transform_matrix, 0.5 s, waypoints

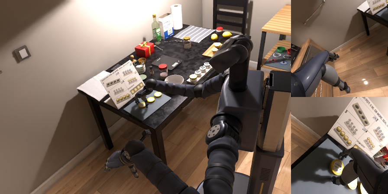R 672 -271 774, 0 0 -100, 95 -33 0, 66, tips 15 6 124, 24 87 125, 6 87 125, -10 40 66, -21 39 59. L 431 399 1028, 0 0 -100, -99 17 0, 96, tips 15 12 123, 21 -106 124, 4 -106 125, -13 -107 122, -28 -104 102. Base. Camera -2 894 1875, 38 -69 -61, -92 -37 -15
right matrix: 0.326 0.945 0.000 0.672 0.945 -0.326 0.002 -0.271 0.001 -0.001 -1.000 0.774; gripper: 0.066; thumb: 0.015 0.006 0.124; index: 0.024 0.087 0.125; middle: 0.006 0.087 0.125; ring: -0.010 0.040 0.066; little: -0.021 0.039 0.059
left matrix: -0.170 -0.985 0.001 0.431 -0.985 0.170 -0.001 0.399 0.000 -0.001 -1.000 1.028; gripper: 0.096; thumb: 0.015 0.012 0.123; index: 0.021 -0.106 0.124; middle: 0.004 -0.106 0.125; ring: -0.013 -0.107 0.122; little: -0.028 -0.104 0.102
base: 0.000 0.000 0.000

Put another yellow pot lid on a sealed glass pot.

right matrix: 0.326 0.945 0.000 0.672 0.945 -0.326 0.001 -0.271 0.001 0.000 -1.000 0.775; gripper: 0.035; thumb: 0.015 0.017 0.124; index: 0.023 0.077 0.125; middle: 0.006 0.078 0.125
left matrix: -0.170 -0.985 0.001 0.431 -0.985 0.170 -0.001 0.399 0.001 -0.001 -1.000 1.028
